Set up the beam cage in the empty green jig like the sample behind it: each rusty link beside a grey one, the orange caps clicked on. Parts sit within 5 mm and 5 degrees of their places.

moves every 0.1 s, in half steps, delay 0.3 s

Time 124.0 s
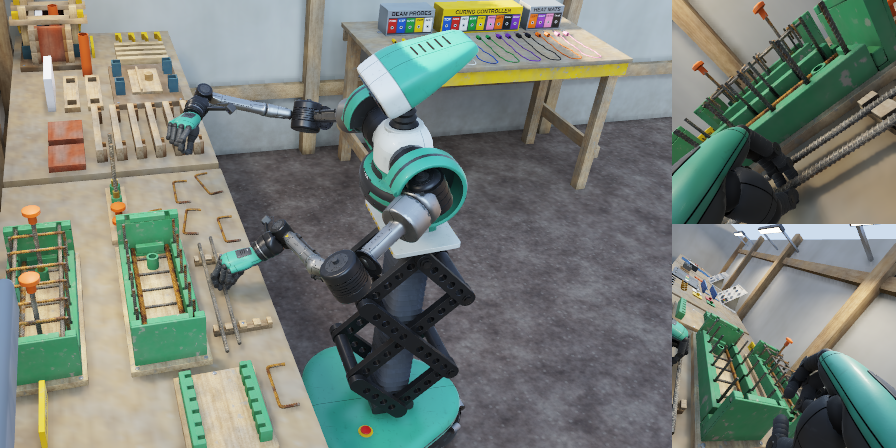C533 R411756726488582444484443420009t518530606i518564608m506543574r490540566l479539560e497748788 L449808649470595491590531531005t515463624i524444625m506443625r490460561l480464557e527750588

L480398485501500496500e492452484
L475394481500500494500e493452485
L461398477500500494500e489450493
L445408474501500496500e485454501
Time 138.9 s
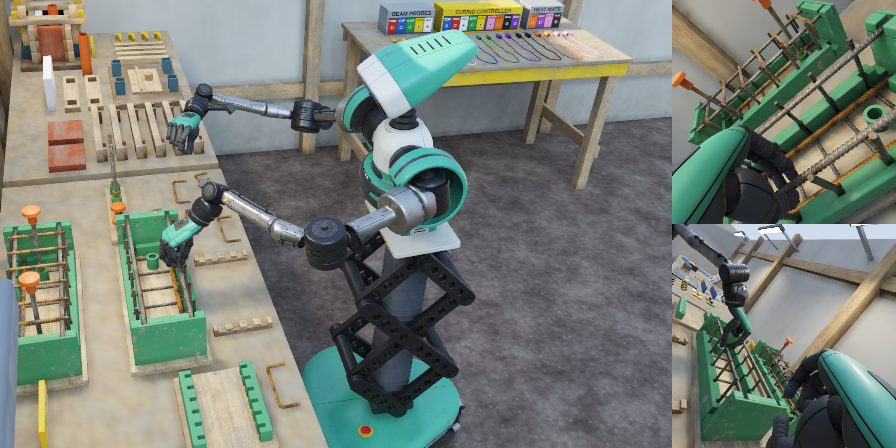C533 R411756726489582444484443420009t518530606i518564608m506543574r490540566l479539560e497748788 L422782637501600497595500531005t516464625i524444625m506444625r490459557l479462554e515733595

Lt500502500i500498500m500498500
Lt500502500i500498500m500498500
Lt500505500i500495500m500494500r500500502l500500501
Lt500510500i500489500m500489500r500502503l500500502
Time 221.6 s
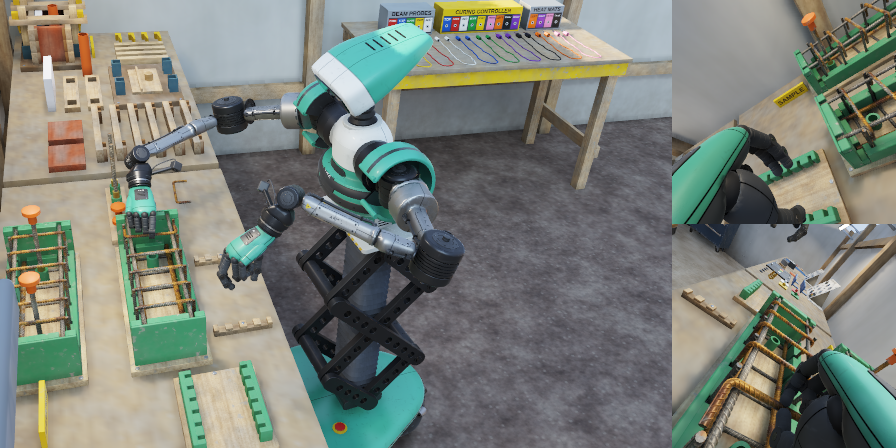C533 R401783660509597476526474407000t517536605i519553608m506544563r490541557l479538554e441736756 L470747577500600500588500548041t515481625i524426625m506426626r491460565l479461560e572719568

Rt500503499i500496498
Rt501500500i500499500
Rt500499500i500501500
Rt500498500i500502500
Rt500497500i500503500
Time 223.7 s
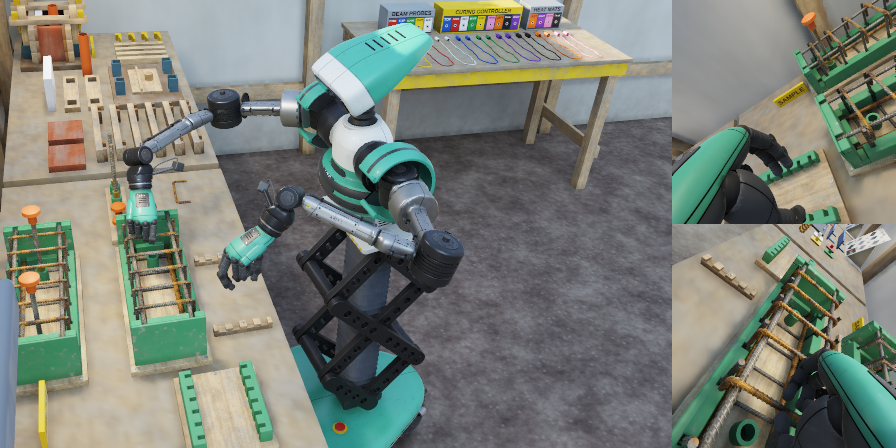C533 R400784660497599510526510404005t517533606i518562608m506544574r490540565l479539559e438727747 L470747577500600500588500548041t515481625i524426625m506426626r491460565l479461560e572719568

hold
hold
hold
hold
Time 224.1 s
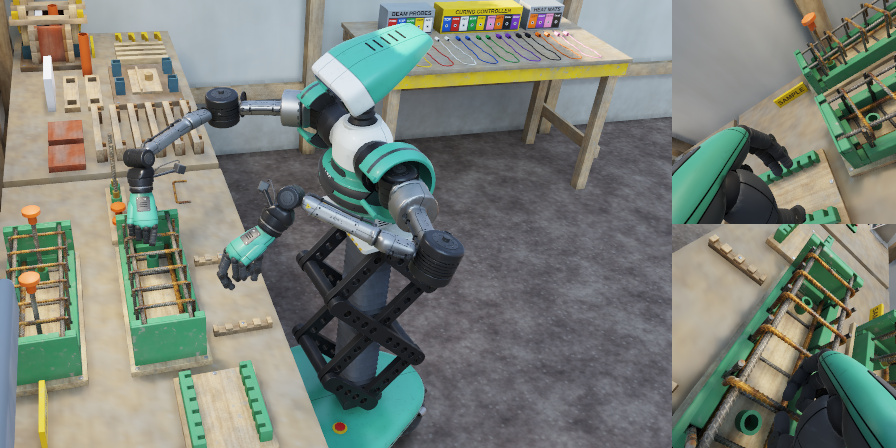C533 R400784661493597523525524406005t517533606i518562608m506544574r490540566l479539559e437724743 L470747577500600500588500548041t515481625i524426625m506426626r491460565l479461560e572719568

Rt500504500i500495500
hold
R500500500t500504500i501495500
Rt500497500i501495500
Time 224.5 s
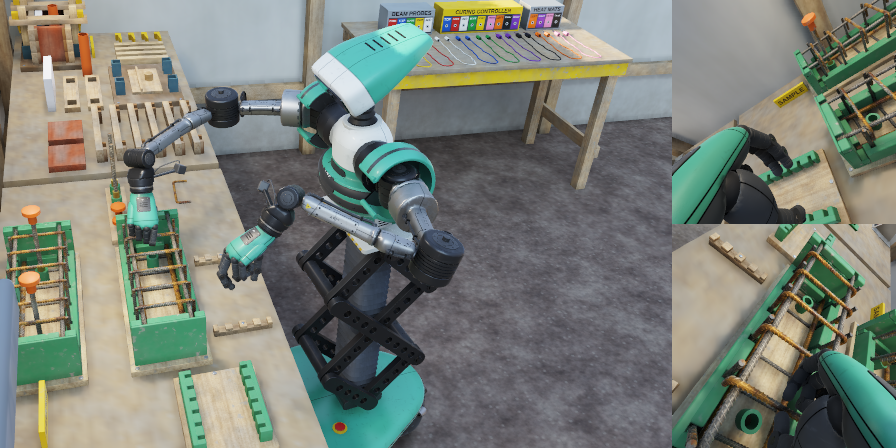C533 R400784661493597523525524406005t517533606i518562608m506544574r490540566l479539559e437724743 L470747577500600500588500548041t515481625i524426625m506426626r491460565l479461560e572719568

Ri501495500
Rt500499499i500499499
Rt500504498i500498497m500500499r500500499l500500499
Rt501507497i501496496m500500497r500500497l501500497
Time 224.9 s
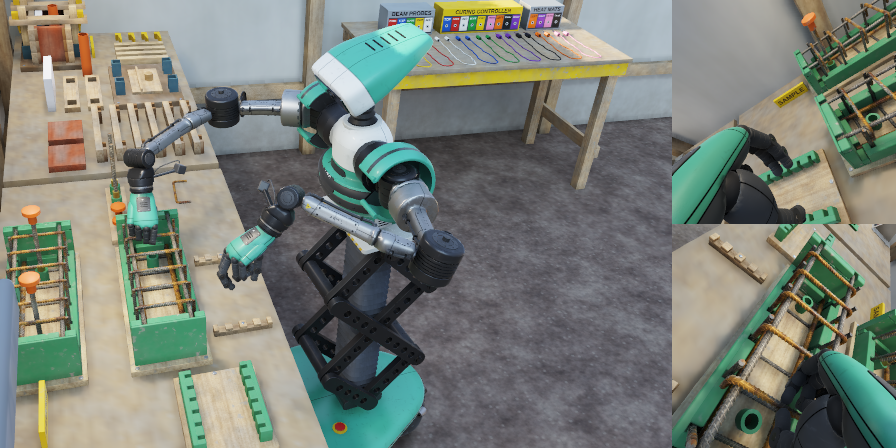C533 R400784661493597523525524406000t517536606i519556608m506544574r490540566l479539559e437724742 L470747577500600500588500548041t515481625i524426625m506426626r491460565l479461560e572719568

Rt501507497i501494497
Rt501507498i501493497m500500497r500500497l501501497
Rm500500497r500500497l501500497
Rt501507497i502492496m500500497l500500498
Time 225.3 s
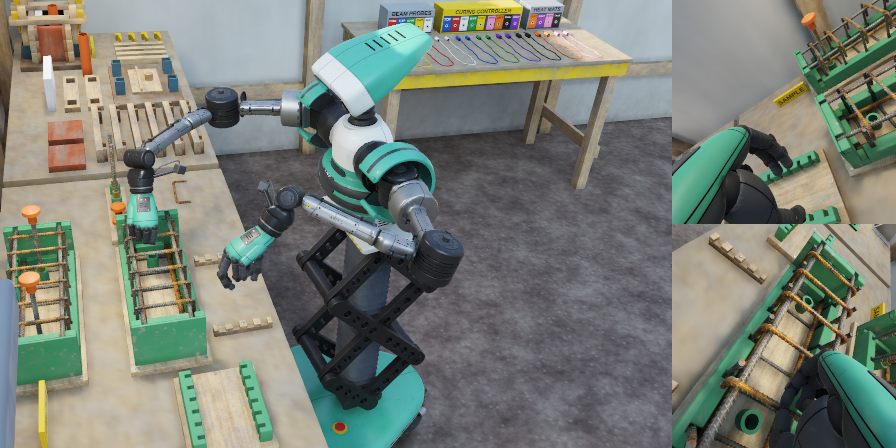C533 R400784661493597523525524406000t517535605i519554607m506544573r490540565l479539558e437724742 L470747577500600500588500548041t515481625i524426625m506426626r491460565l479461560e572719568

Rm500500497r500500497l500500498
Rm500500497l500500498
Rm500500497r500501497l500501498
hold
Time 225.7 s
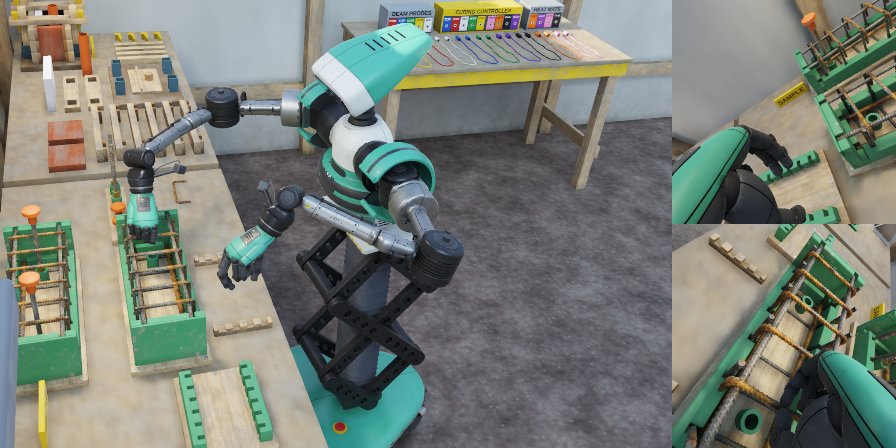C533 R400784661493597523525524406000t518536606i520553608m506544569r490540561l479539555e437724742 L470747577500600500588500548041t515481625i524426625m506426626r491460565l479461560e572719568

Rm500500497r500501498l500501499
hold
hold
Rm500501499r499501499l501499501
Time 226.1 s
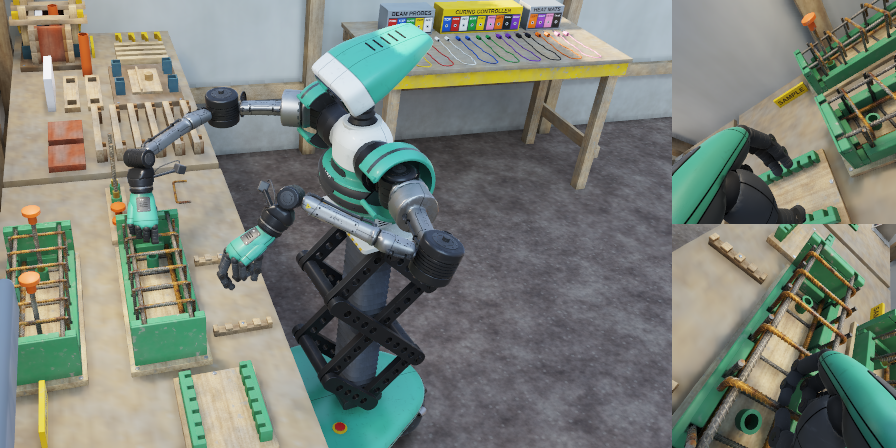C533 R400784661493597523525524406000t518536606i521553608m506544566r490541558l479540552e437724742 L470747577500600500588500548041t515481625i524426625m506426626r491460565l479461560e572719568

hold
hold
Rl501499501
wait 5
R500480500
R500456500
R499436503500500500500
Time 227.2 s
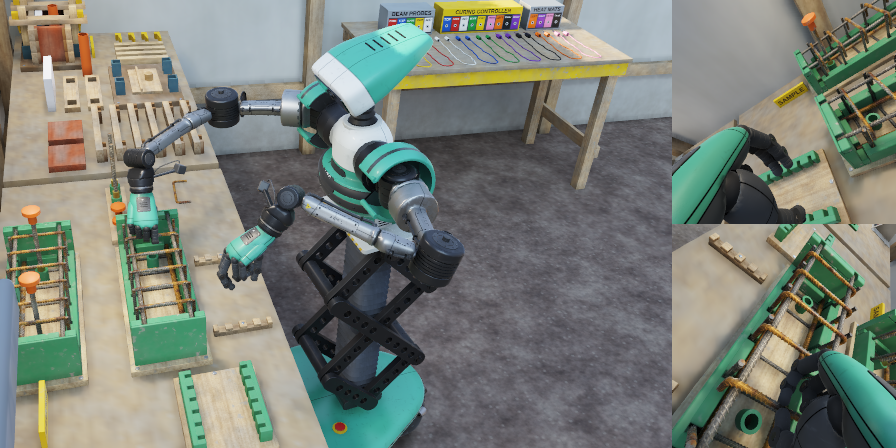C533 R400784661493597523525524406000t518536606i521553608m506545563r490542557l479539553e437724742 L470747577500600500588500548041t515481625i524426625m506426626r491460565l479461560e572719568

R499432509e500468506
R491444528e503472520
R483462550e503482535
R480480566
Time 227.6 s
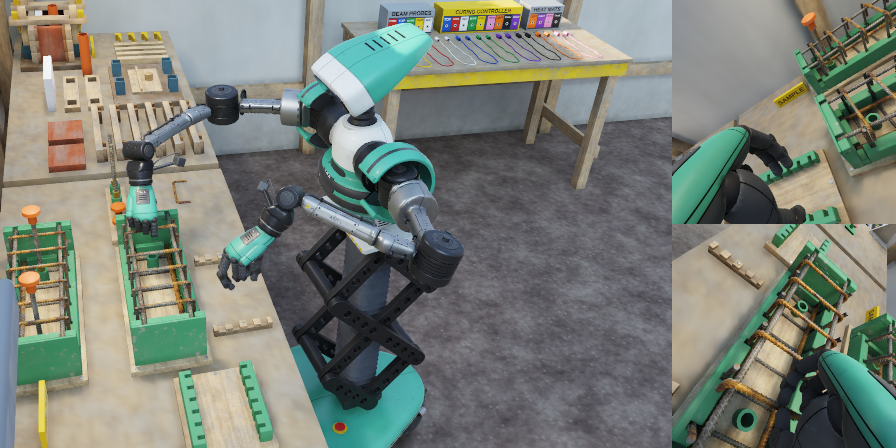C533 R400777661493597523526524406000t518536606i522553608m506545563r490542557l479539553e437721743 L470747577500600500588500548041t515481625i524426625m506426626r491460565l479461560e572719568

R480494568
R484496552
R489498535
R495498516
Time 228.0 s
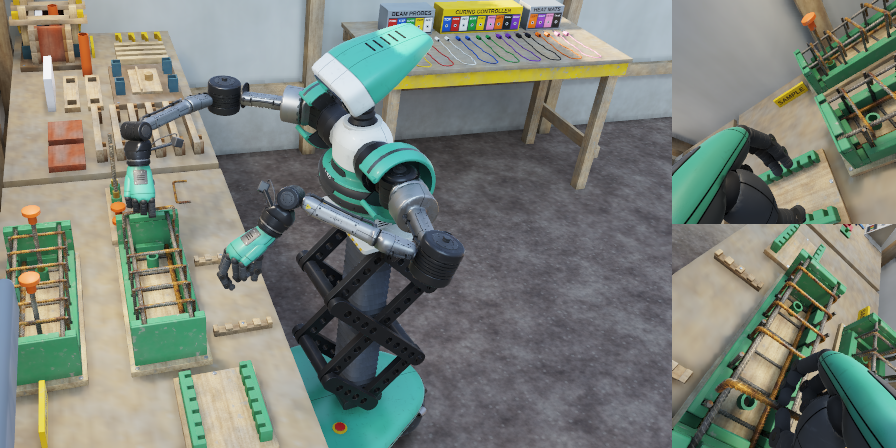C533 R397769670492597523525524406000t518536606i522553608m506545563r490542557l479539553e438717750 L470747577500600500588500548041t515481625i524426625m506426626r491460565l479461560e572719568

hold
hold
hold
R501508502500506500500
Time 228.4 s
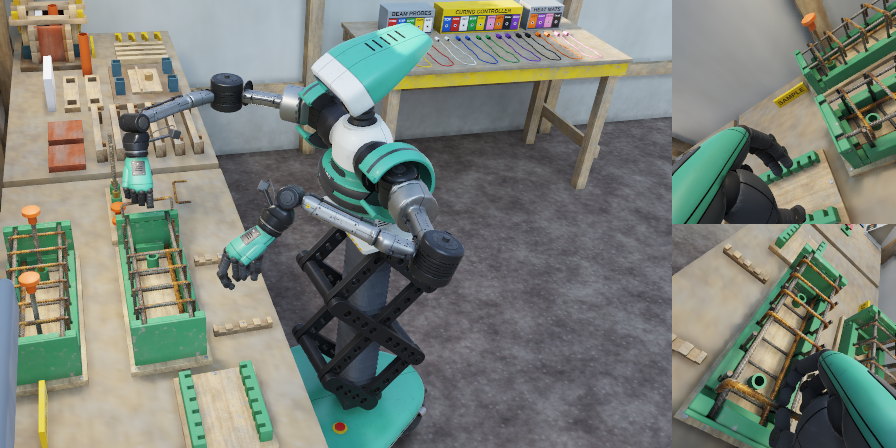C533 R394768678493597523525524406000t518536606i522553608m506545563r490542557l479539553e439718755 L470747577500600500588500548041t515481625i524426625m506426626r491460565l479461560e572719568

R501518504500510500500
R501532504500508500500
R500542500
R501544496
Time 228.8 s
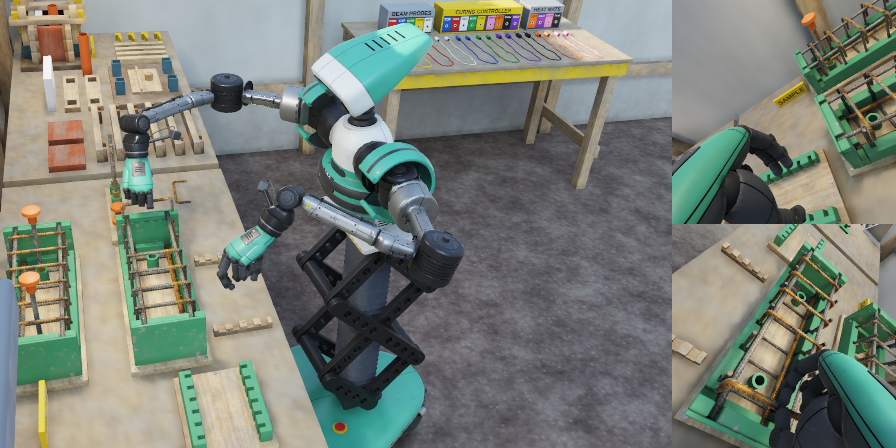C533 R394769678493597523523524406000t518536606i522553608m506545563r490542557l479539553e439718755 L470747577500600500588500548041t515481625i524426625m506426626r491460565l479461560e572719568

R502540493e497508492
R502532493
R503526495
R502522499
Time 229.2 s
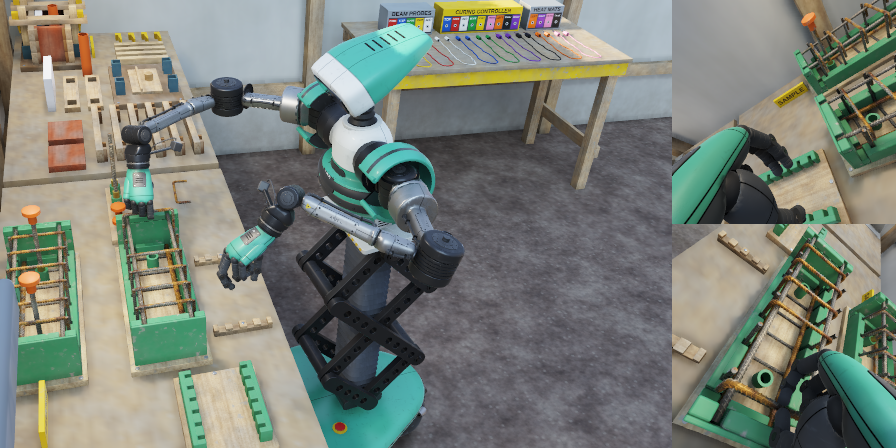C533 R395778678494597524521524405000t518536606i522553608m506545563r490542557l479539553e439721756 L470747577500600500588500548041t515481625i524426625m506426626r491460565l479461560e572719568

R501518502
R501510502
R500502500
hold
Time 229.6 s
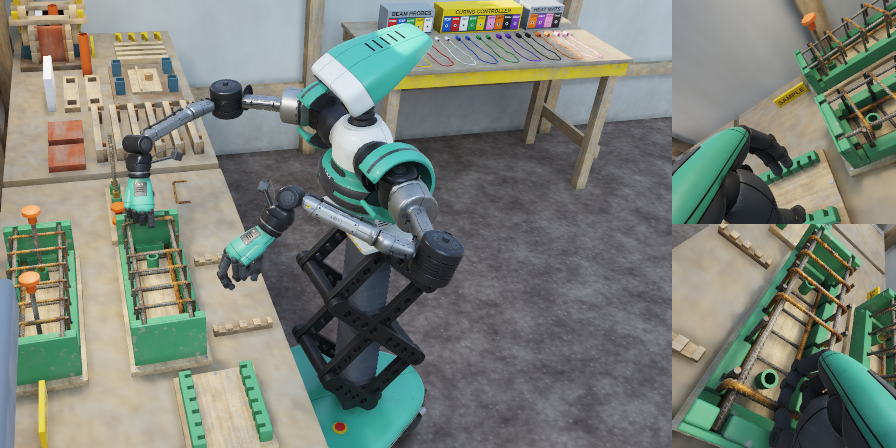C533 R395784677494597524521524405000t518536606i522553608m506545563r490542557l479539553e439723755 L470747577500600500588500548041t515481625i524426625m506426626r491460565l479461560e572719567

hold
R500502500t500504498i499496498l500499501
Rt500501500i500499500l500500501
Rt500499500i500501500l500501500
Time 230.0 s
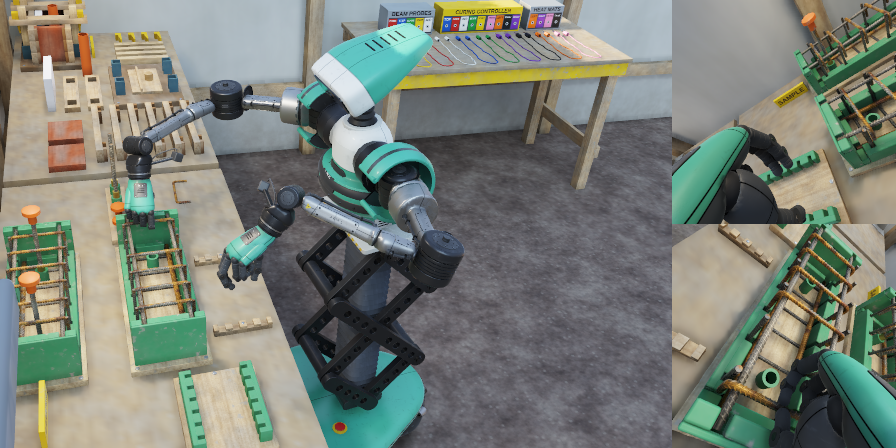C533 R395784677494597524521524405000t518536606i522553608m506545563r490542557l479539553e439723755 L470747577500600500588500548041t515481625i524426625m506426626r491460565l479461560e572719568

Rt500498500i500502500l500501500
Rt500498500i500503500l501500500
Rt500497500i500504500m500500501r500500501
Rt501496501i501504500
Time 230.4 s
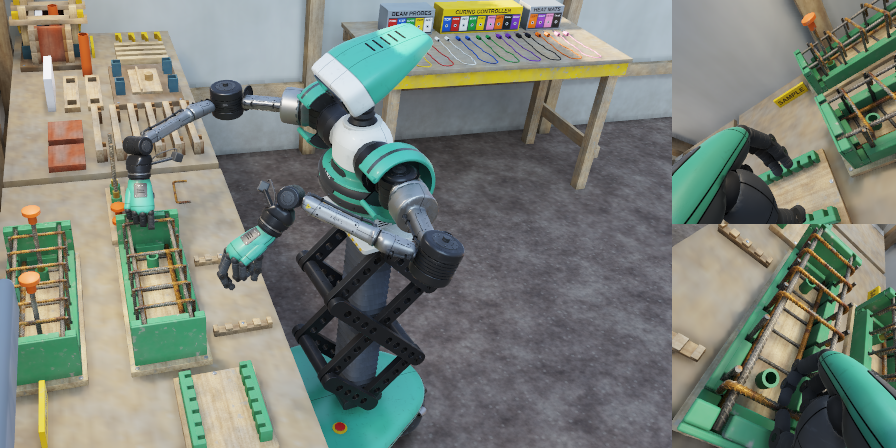C533 R395784677494597523521524405000t518535606i521553608m506545563r490542556l478539553e439724755 L470747577500600500588500548041t515481625i524426625m506426626r491460565l479461560e572719568

hold
Rt500499500i499504500m500499504r500500502l500500502
Rt500502500i498503500m500500506
Rt499503500m500500506r500498506l500501504
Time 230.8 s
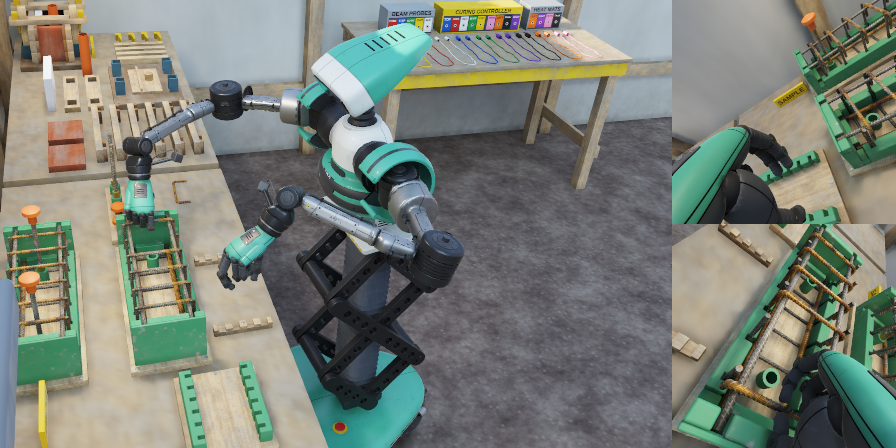C533 R395785677494597524521524405006t518531606i522558608m506545564r490542557l479539553e439724755 L470747577500600500588500548041t515481625i524426625m506426626r491460565l479461560e572719567

Ri498501500m500500506r500499505l501500503
Ri498500500m500499505r500500504l501501503
Rr500500502l501500502
R501498497r500500502
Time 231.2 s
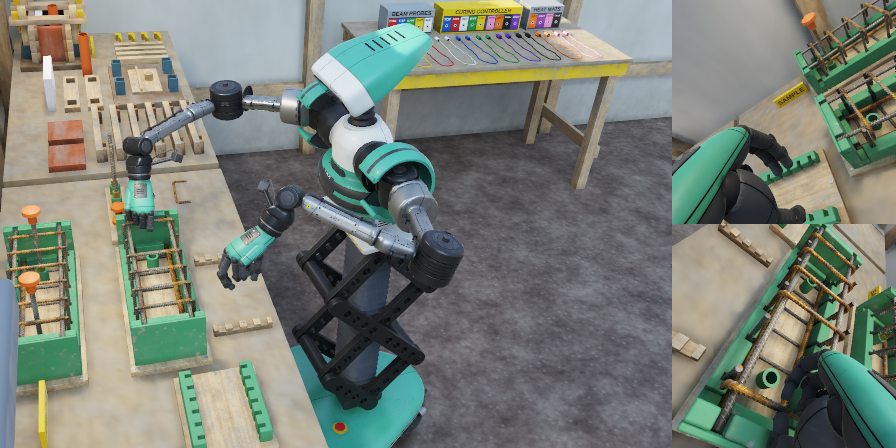C533 R395785677494597524521524405005t518532607i520561608m506544570r490541562l478539557e439724755 L470747577500600500588500548041t515481625i524426625m506426626r491460565l479461560e572719568

R504498492
R505500490
R503500491
R502500493
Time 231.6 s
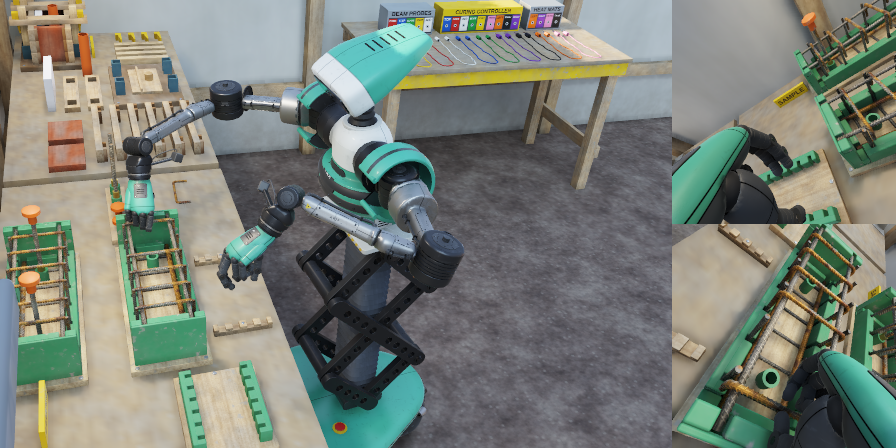C533 R395784677494597524521524405004t517533607i518561608m506543574r490541565l479539559e439724755 L470747577500600500588500548041t515481625i524426625m506426626r491460565l479461560e572719567

hold
R499500503
R497500511
R496500514
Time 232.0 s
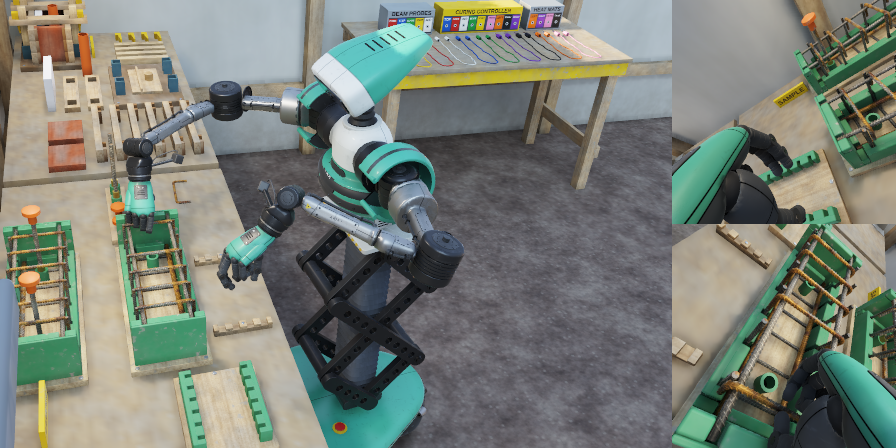C533 R396785675494597524521524405004t517533607i518561608m506543574r490541565l479539559e439724754 L470747577500600500588500548041t515481625i524426625m506426626r491460565l479461560e572719567

hold
hold
hold
R500476500t500497500i499503500
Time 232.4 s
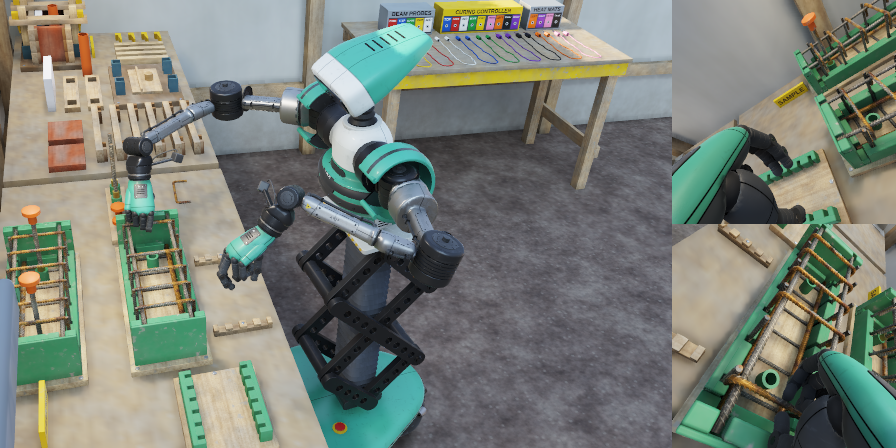C533 R395785677494597523521524405004t517533607i518561608m506543574r490541565l479539559e439724755 L470747577500600500588500548041t515481625i524426625m506426626r491460565l479461560e572719567

R501454504500502500500
R501450521498510501500t500497500
R502462544496518501500
R499476568495528504500e525484576
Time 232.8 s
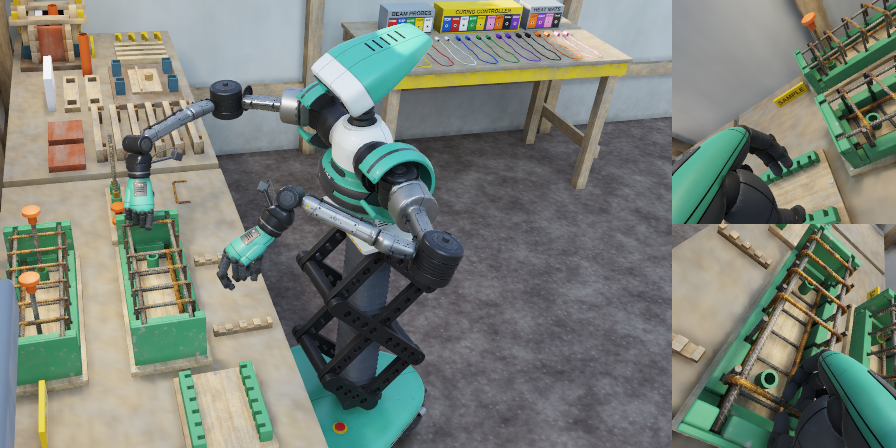C533 R395782677494597523521524405006t517531606i518563608m506543574r490541565l479539559e439723755 L470747577500600500588500548041t515481625i524426625m506426626r491460565l479461560e572719568

R499484585493534504500
R501492590491538505500
R503496590491538505500
R502504588491538505500
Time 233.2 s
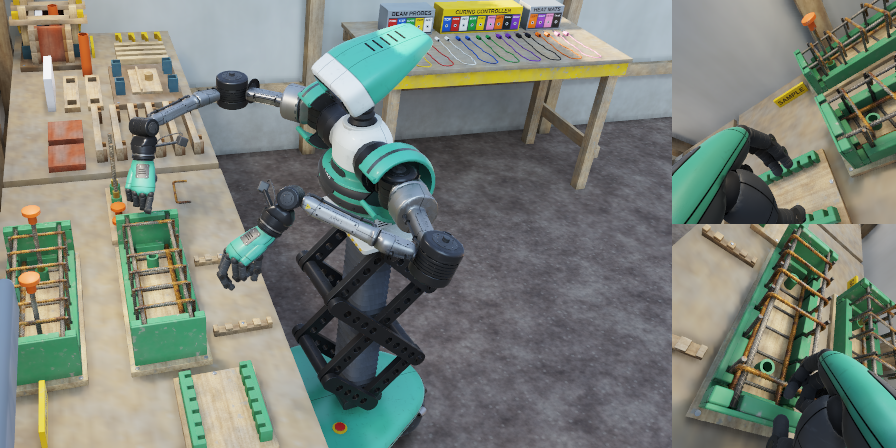C533 R395775687495598522505522403009t517530606i517564608m506543574r490541565l479539559e442720765 L470747577500600500588500548041t515481625i524426625m506426626r491460565l479461560e572719568

R500512589491538505500
R499520587493538504500
R501526586493538504500
R501532584491536505500
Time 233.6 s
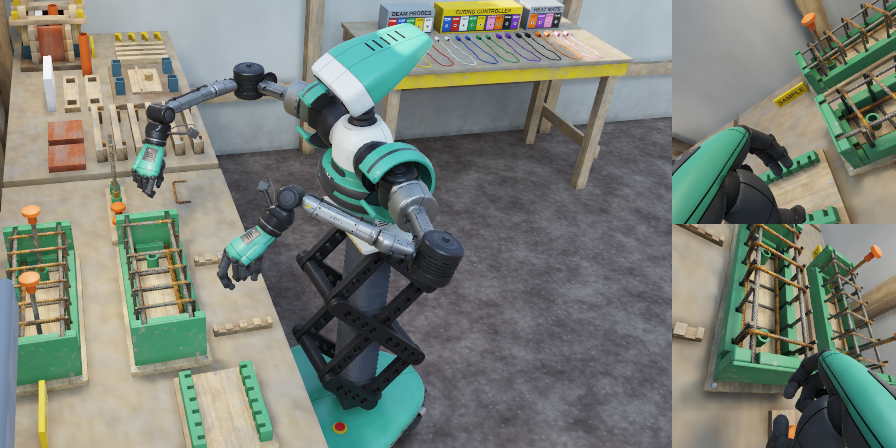C533 R395775706497599516477514404009t517530606i517564608m506543574r490541565l479539559e452720784 L470747577500600500588500548041t515481625i524426625m506426626r491460565l479461560e572719568

R501536584491536505500
R503536583493538504500
R503536583493538504500
R501536584491538505500
